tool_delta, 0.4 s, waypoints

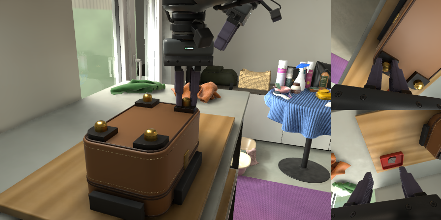R 155 71 776, -47 88 5, -31 -11 -94, 56. L 45 162 543, 0 100 0, -100 0 -3, 19. Base. Camera 319, 0 33 95, 100 0 0

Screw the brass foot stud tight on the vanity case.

R501500500 L500499500500500600490 B500500500
